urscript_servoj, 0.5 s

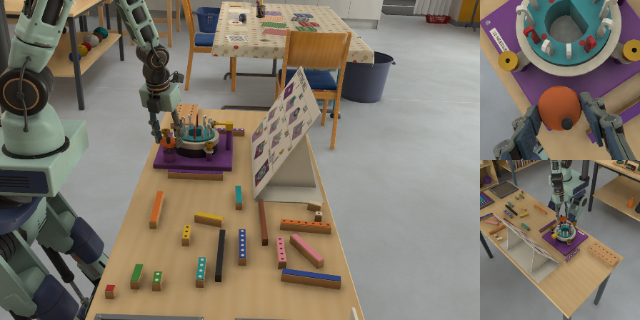R joints -11 19 29 138 0 12 -34, 304 264 95, 8 26 -96, 95 -32 0, 54. Torso joints 356. Base. Camera 497 -1003 686, 2 89 -46, 100 0 4
servoj([-0.1936, 0.3245, 0.4996, 2.4104, 0.0042, 0.2171, -0.5898])
rq_move(155)
set_torso([0.356])
set_base([0.000, 0.000, 0.0000])

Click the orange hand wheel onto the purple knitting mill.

servoj([-0.2326, 0.3508, 0.4615, 2.4072, -0.0185, 0.1938, -0.5710])
rq_move(173)
set_base([0.000, 0.000, -0.0002])
